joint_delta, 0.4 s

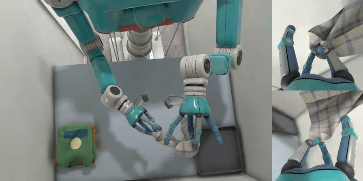R joints 13 -5 -10 104 49 -38 35, 536 -35 1081, 74 68 1, 66 -72 19, 0, tips 0 3 122, 76 0 121, 0 8 126, -75 0 122. L joints 54 11 -29 114 -11 -78 43, 570 48 1306, 98 -20 -4, -6 -6 -100, 0, tips 0 3 125, 75 0 122, 0 -9 125, -76 0 122. Torso joints 553. Base. Camera 482 -100 1932, -13 2 -99, 16 99 0

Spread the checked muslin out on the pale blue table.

R489489515584359455521500t500530470i500500500m500453444r499500499 L473500522488511518521500t500463465i500500500m500544448r500500500
